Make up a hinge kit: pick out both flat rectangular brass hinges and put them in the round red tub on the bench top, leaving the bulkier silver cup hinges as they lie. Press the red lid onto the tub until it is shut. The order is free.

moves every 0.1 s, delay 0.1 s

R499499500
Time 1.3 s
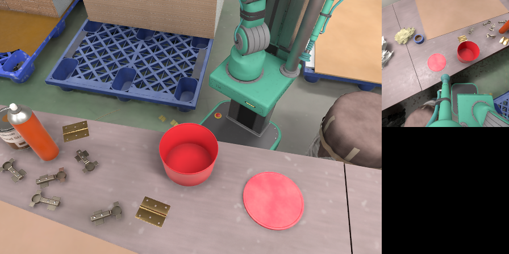C556 R578636399481592465413501549040e556595510

R498500500
R496501500500501500500
R488505499500502499500
R478510498501504499500
R466514498501506499500
R457518497501508498500
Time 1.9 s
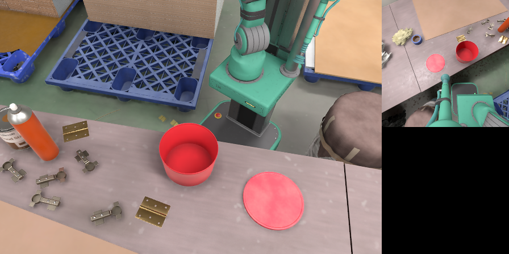C556 R571639399480592467415501553040e557596513

R451520498501510498500
R449520498501511498500
R449519498500511498500
R448518499500511498500
R448517500500511498500
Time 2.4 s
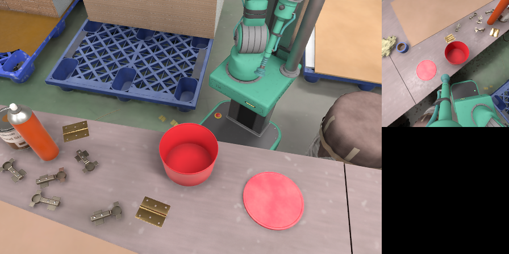C556 R544650398480594472427505568040e565596513

R448517500500511498500
R447517500500512498500
R447516501500512498500
R447516502500512498500
R448516503499512498500
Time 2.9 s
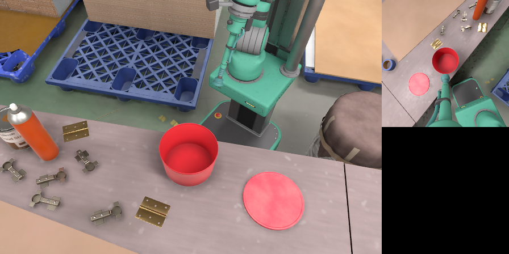C556 R516660398481595476443509582040e568595503

R448516503499512498500
R448516504499513498500
R448517505499513498500
R448518505499513498500
R448518506498513498500
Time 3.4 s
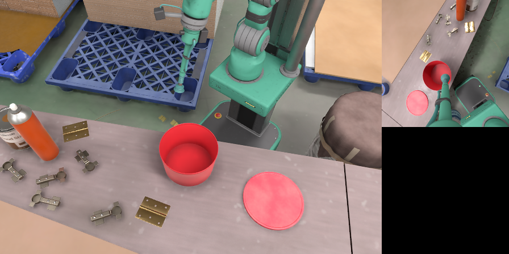C556 R487669400481596479465513593040e560595489

R449519507498513498500
R450519507498513498500
R451521507498513498500
R451522508497513498500
R452523509497513499500
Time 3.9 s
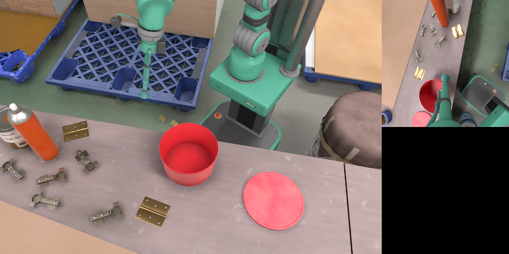C556 R460681404483596480489518598040e545597479

R452524510497513499500
R453525510497513499500
R454527510498513499500
R455528510497513499500
R456530510497513499500
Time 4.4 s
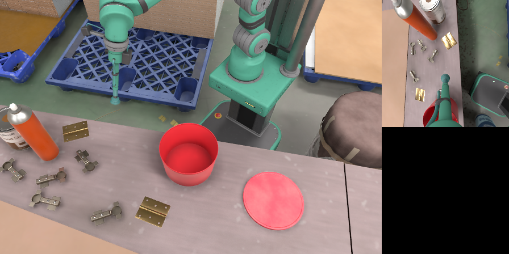C556 R434695409482596480514523596040e527604472

R457531511497513499500
R459532511497513499500
R460533512497512500500
R460534511497512500500
R461535512497512500500
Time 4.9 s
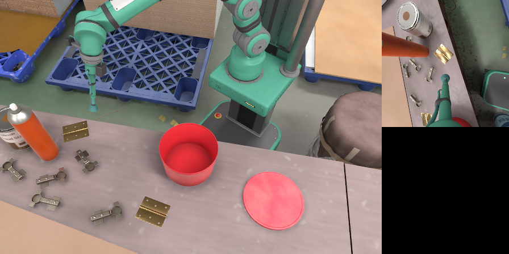C556 R411713415480596479537527589040e508616469

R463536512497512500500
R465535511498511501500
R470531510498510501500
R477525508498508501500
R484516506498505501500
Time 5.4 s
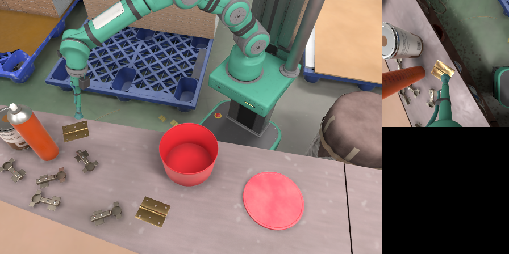C556 R392732420477595479554530578040e494629468

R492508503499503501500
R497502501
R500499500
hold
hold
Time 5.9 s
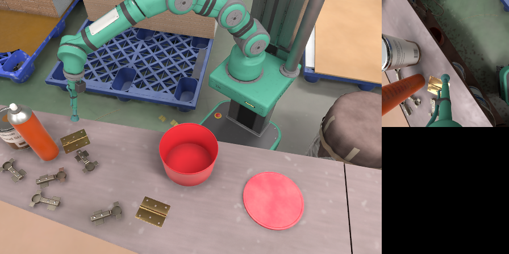C556 R388736422476595479557531576040e492631468

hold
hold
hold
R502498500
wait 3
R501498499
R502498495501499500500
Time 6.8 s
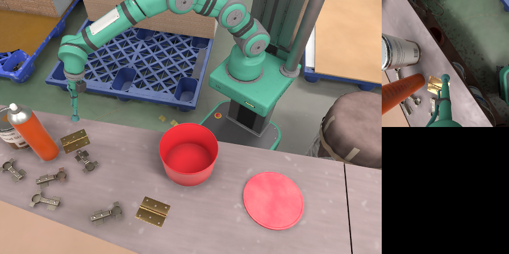C556 R389735421476595479557531576040e493630468

R505499485503498501500
R508500475505497503500
R511499466509497505500
R513499461512496505500
R512499463511496504500
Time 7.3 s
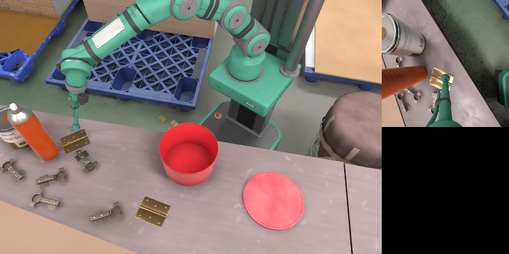C556 R393735407472595490551524583040e496632457

R509499471507497503500
R506498483503498502500
R504499492501499501500
hold
hold
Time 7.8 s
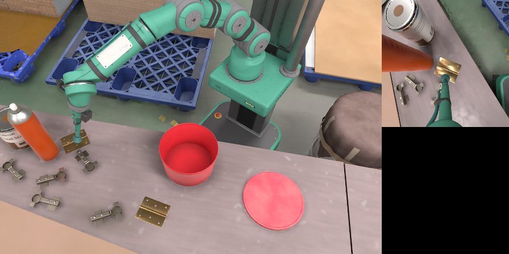C556 R396736397469595496548519586040e497634450

hold
hold
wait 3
R499500501500500500460
R498503501
R497510501
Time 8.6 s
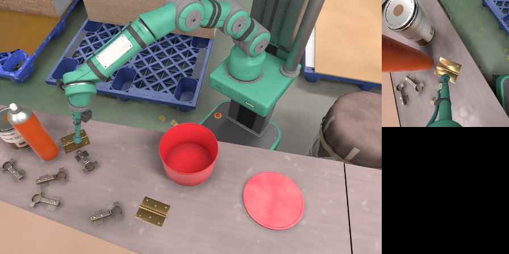C556 R395736398469595496548519586040e497635450

R495515500
R494517500
R494515499
R496514500
R497511500
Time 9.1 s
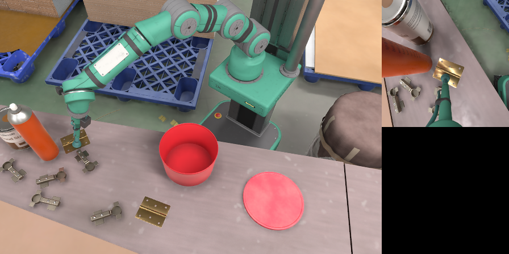C556 R392745397469595496548519586000e493641449

R498508501
R500505500
R501503501
hold
R501502501
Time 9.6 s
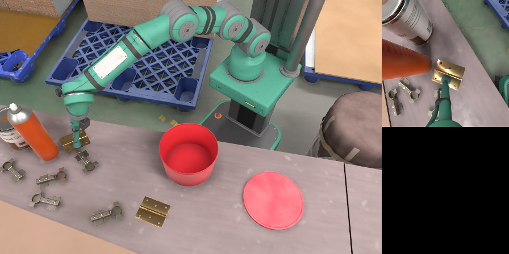C556 R391746397469595496548519586000e492643449

R501499500
R503491500
R505480499
R507466498498499501500
R511458498497498500500
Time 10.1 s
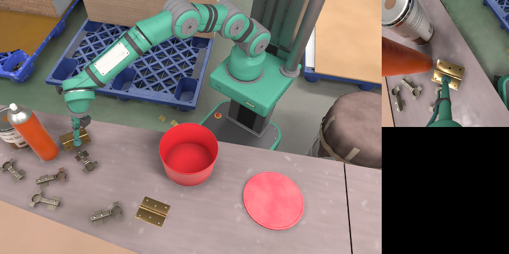C556 R394739397468595495547520586000e495637450

R515452498496498500500
R518452497496498499500
R519460497496497499500
R517470497496497499500
R511482498
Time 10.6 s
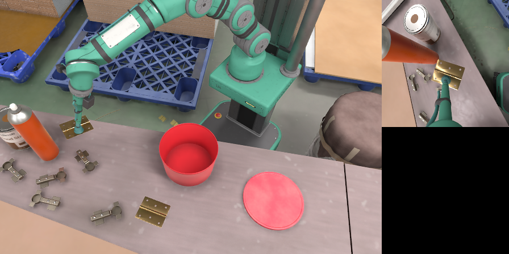C556 R403716395469594487543526586000e505623456

R505491499498499500500
hold
R499499500
hold
hold
hold
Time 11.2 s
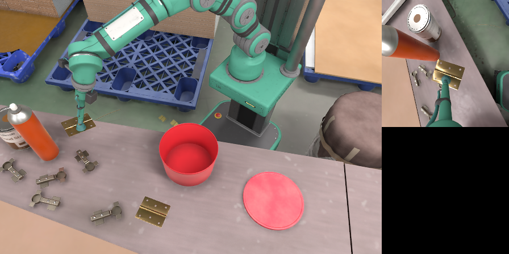C556 R405714395470594485543527586000e507621457

hold
R498500499
R498501499
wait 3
R500497500
R502494499
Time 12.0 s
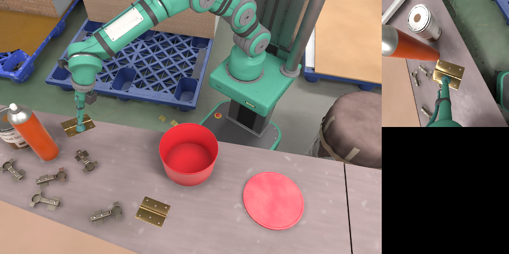C556 R405714395470594485543527586000e507622457

R509487498500499500500
R519482497500498500500
R532480494499496500500
R543483491499494499500
R549488491499494499500
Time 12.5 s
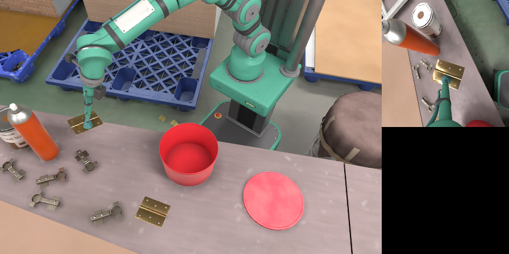C556 R418706392470594483538528588000e517613460

R551494490498493498500
R552497490498493498500
R552499490499493498500
R553499490499492499500
R553499490499492499500
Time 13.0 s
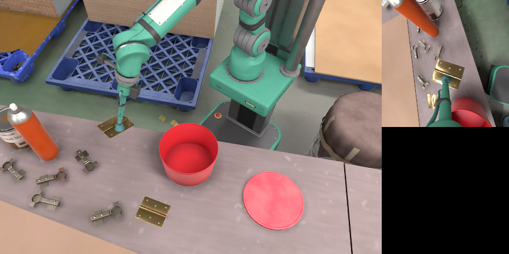C556 R447704386474594477527529592000e534604466

R552499490499491499500
R552499489500491498500
R552500489500491498500
R552500489500491499500
R552502490501490499500
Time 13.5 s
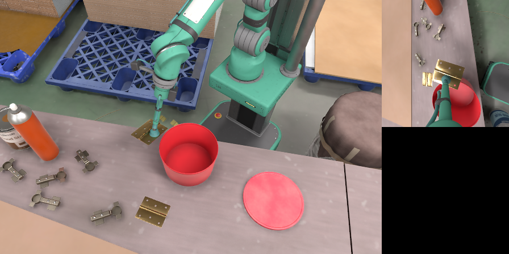C556 R477704381479594474512529595000e548600473

R551506490502490498500
R547516491503491497500
R541527492505492497500
R529538493507494497500
R519547495508496497500
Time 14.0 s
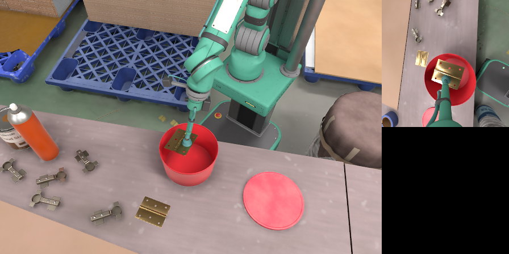C556 R501715376485597480498520598000e551601469

R509551497507498497500
R503550499506499498500
R500544500505500499500
R499535500
R499524500501500500500
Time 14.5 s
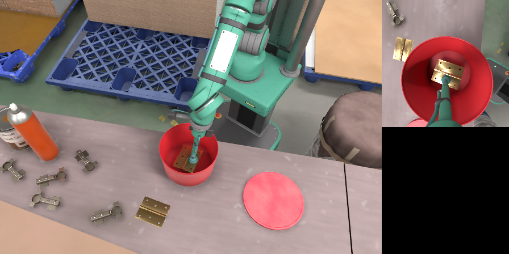C556 R503740375489599491497509600000e545609454

R499517501
R499510500
R499506500499501500530
hold
hold
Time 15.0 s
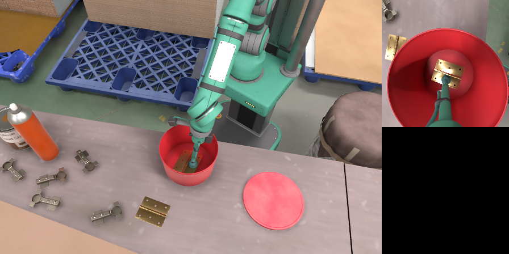C556 R503745375489599491497509600000e544610451

hold
hold
hold
hold
hold
R500498501
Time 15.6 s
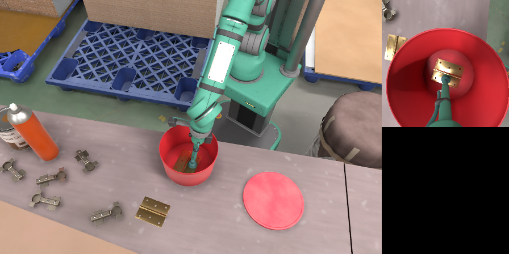C556 R503746375489599491497509600040e544611451

R499494500
R496484497
R493473493498500501500
R490462489496500501500
R488454486494500501500
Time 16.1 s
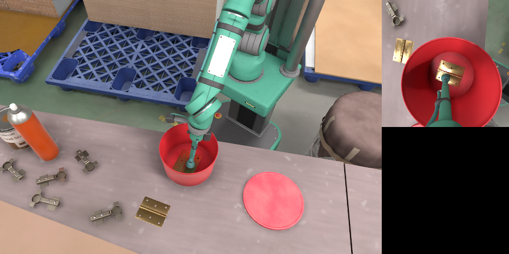C556 R501735372488599488497512599040e545608455

R485451482493500502500
R483453480492500502500
R480457476492500502500
R477462473493500502500
R473477468494501501500
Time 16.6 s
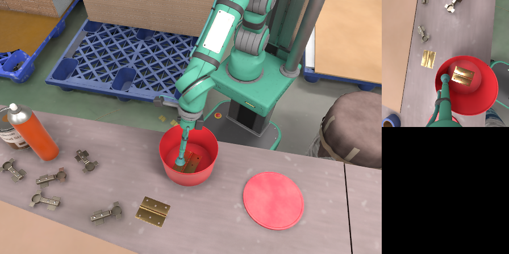C556 R491711360485596475496525597040e545604459

R471495466
R474517469
R478534474
R482543480
R486544484
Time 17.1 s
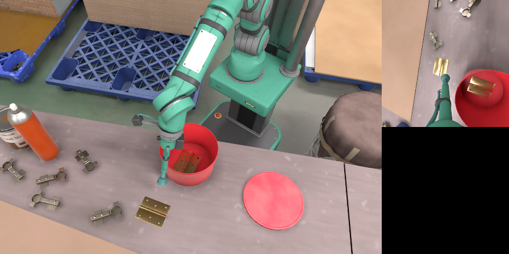C556 R477722344485595473497527596040e534615443

R490539489
R493530493
R496517496500501500500
R499508499
R500502500
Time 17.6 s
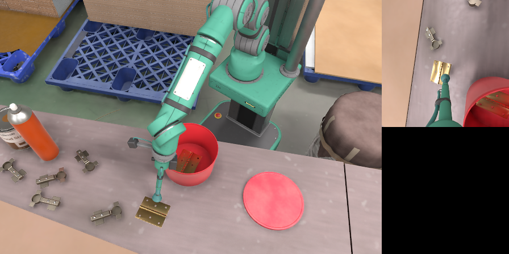C556 R474736340485595474498527596040e530623436

hold
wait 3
R501498502
hold
R501498501
hold
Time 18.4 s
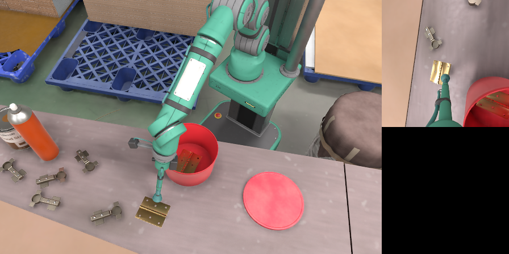C556 R474736340485595473498527596040e530622436

hold
R500500501499500500460
R499502500
R497508498
R496514496500500501500
R497517496
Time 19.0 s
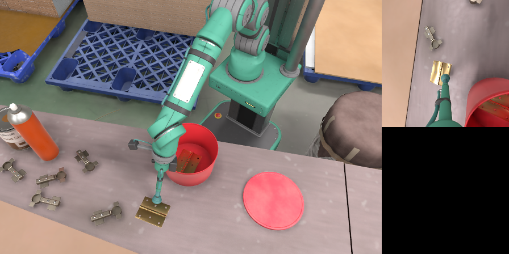C556 R473740339484595473498527596000e529625435

R497514495
R497512496499500500500
R498510497
R499507499
R500506500
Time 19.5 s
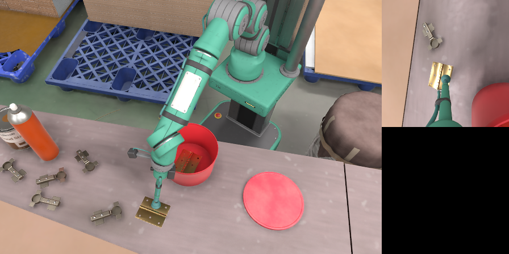C556 R472746337484595472498528596000e527628431

hold
hold
R500502501
R500498501
R500491500
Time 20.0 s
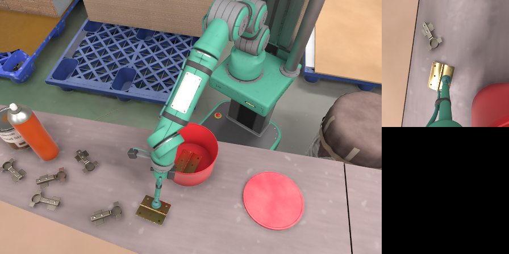C556 R472746337484595472498528596000e527628431

R500480500
R501468501
R502459503500500501500
R504453506
R505453509499500500500
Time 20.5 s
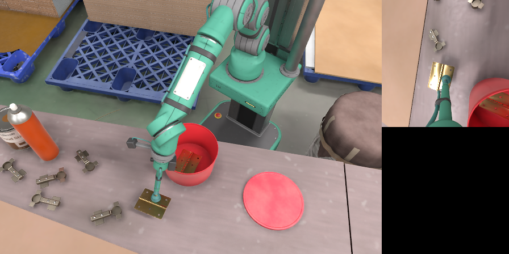C556 R473729339483594471498529596000e531620438

R506459510
R505469509500500500500
R504482505
R502492503
hold
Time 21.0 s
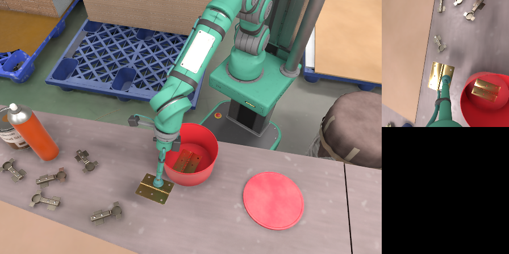C556 R476714343483594470497530596000e535614445

hold
R499499499
hold
R499500499
hold
R499501498
R498502498
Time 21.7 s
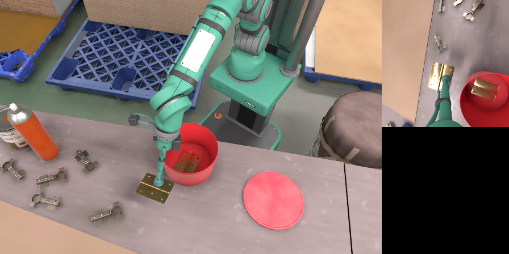C556 R476714343483594470497530596000e535614445

R498502498
hold
hold
R499498499
R500495500
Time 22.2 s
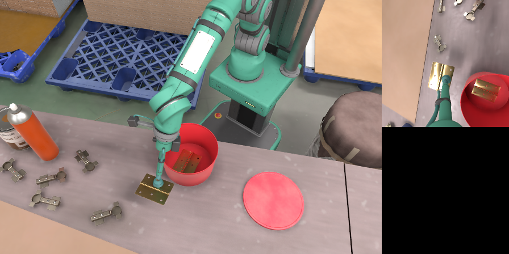C556 R476714343483594470497530596000e535614444

R503488504
R507482511
R513479521
R519481530501499500500
R524486537
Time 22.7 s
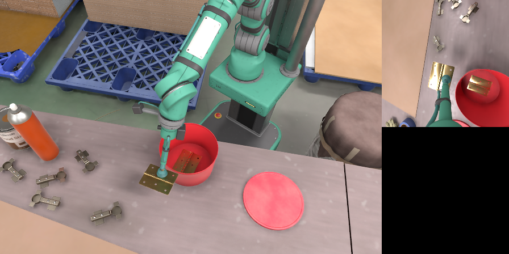C556 R482706351483594470497530595000e541607454

R526492540502499499500
R526501540503499498500
R525510538504499498500
R522522533506500497500
R519533528507500496500
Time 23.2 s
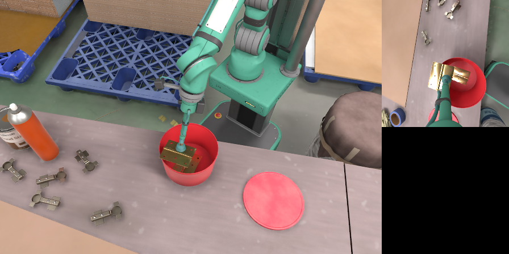C556 R496708373485595474496526597000e550600470

R513542520507499496500
R509545514507499496500
R506546509506500497500
R504545506505500497500
R502537503503500498500
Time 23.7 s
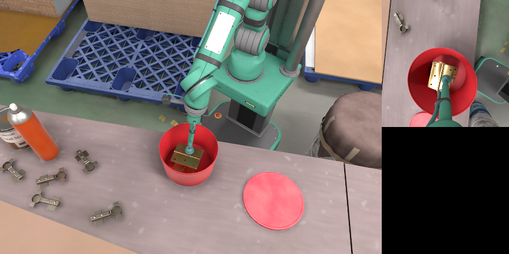C556 R501732380492599486497514599000e546605462

R500529501502500499500
R500520501
R500515500
R499509500
R499505499500500500530
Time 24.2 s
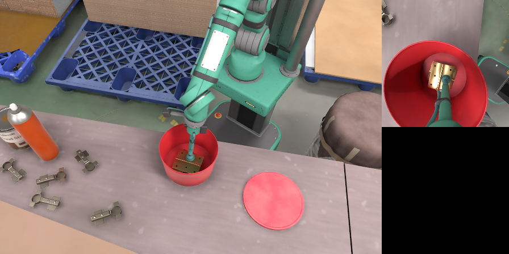C556 R501743381493599488497512599000e543608457

hold
hold
hold
R500501500
hold
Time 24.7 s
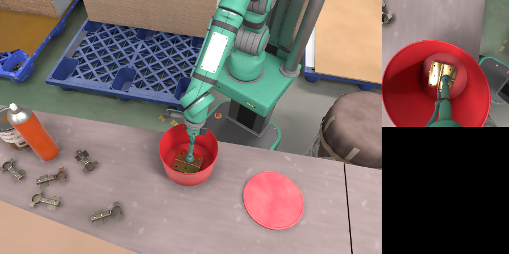C556 R501744380493599488497512599040e543609456

hold
hold
R499498501
R500495501
R500486501
R501475500
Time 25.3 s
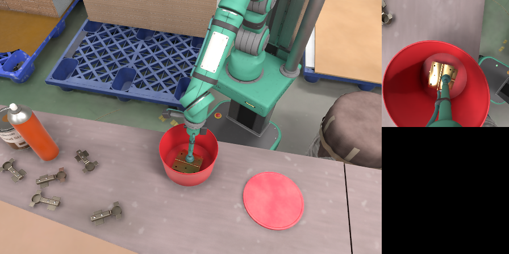C556 R501742381493599488497512599040e544608458

R503463498501499500500
R507455497501498499500
R512452495501497499500
R517454492502496499500
R525459487503494500500
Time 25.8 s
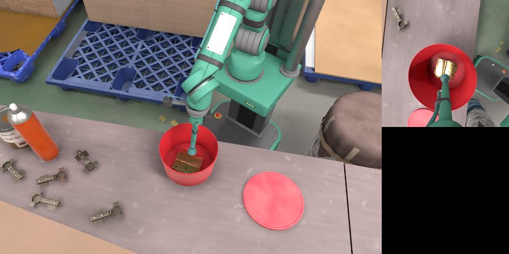C556 R505721379494599489493511599040e549602465

R532468484503492500500
R538479480503491499500
R542490478503490499500
R544501477503489499500
R544508478502489498500
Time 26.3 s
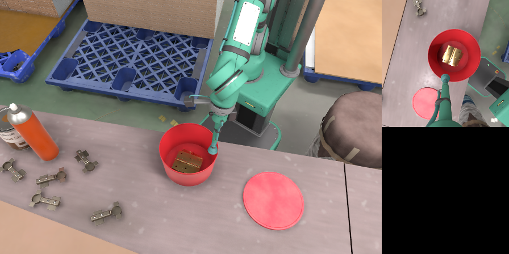C556 R525709368495600493477505597040e554602460

R543514478502490498500
R543516478502490498500
R542518479502490498500
R541519479502491498500
R541520479501492499500
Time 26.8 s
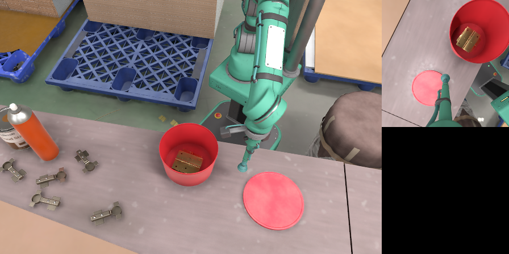C556 R548718356498600498459501591040e559608446

R541521480500492499500
R539522481500492498500
R535523482500493498500
R527521486500494499500
R519518491500496499500
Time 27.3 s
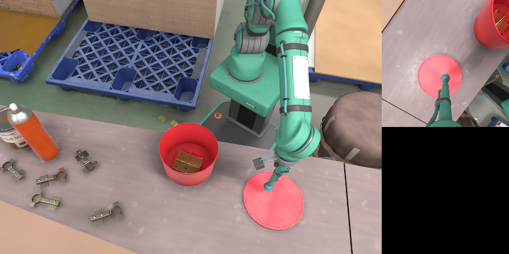C556 R569730345500600501447499585040e566617433

R510511495499498499500
R504505499
hold
hold
R499499501
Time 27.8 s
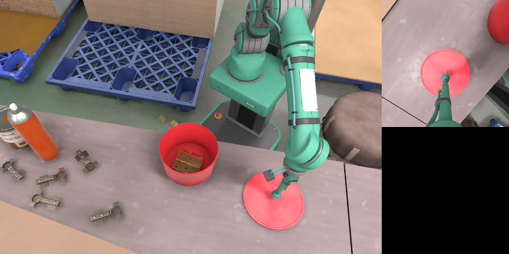C556 R573735343500600500444500583040e567619431

hold
hold
hold
R499498502
R500497503
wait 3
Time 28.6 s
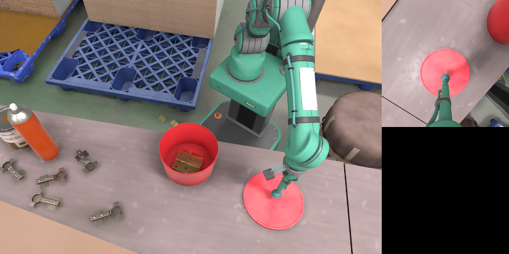C556 R574734343500600500444500583040e567618431

R499501501500500500460
R499504501
R499512500
R499518500
R499519500
R499515501
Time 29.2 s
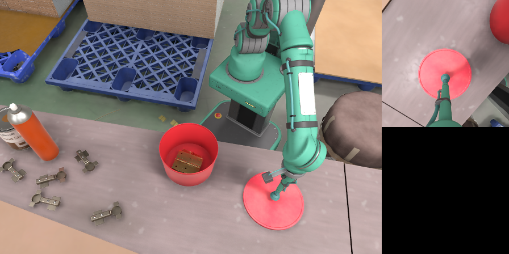C556 R573741343500600500444500583000e567621429

R499509501
R500505501
hold
hold
R499503501
R499500501
